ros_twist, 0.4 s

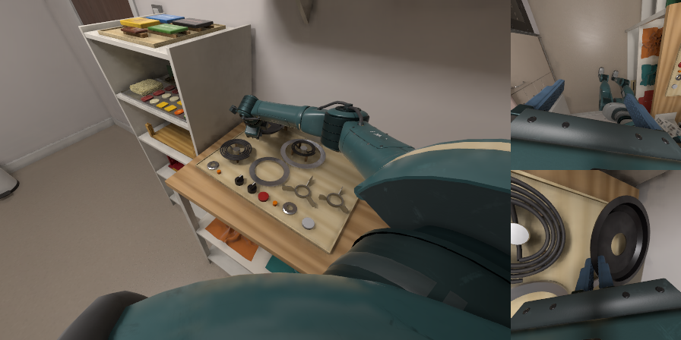R 651 -447 90, 36 -46 -81, 49 -65 58, 10. L 328 295 493, 0 0 -100, 0 -100 0, 110. Base. Head -34 46. Camera 96 -46 564, 58 -39 -72, -56 -83 0

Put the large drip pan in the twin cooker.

right_twist: {linear: {x: -0.069, y: -0.046, z: 0.116}, angular: {x: 0.00, y: 0.00, z: -0.20}}
right_gripper: {position: 0.000}
left_twist: {linear: {x: 0.000, y: 0.000, z: 0.000}, angular: {x: 0.00, y: 0.00, z: 0.00}}
left_gripper: {position: 0.110}
cmd_vel: {linear: {x: 0.000, y: 0.000}, angular: {z: 0.000}}
head: {pan: 0.00, tilt: 0.00}
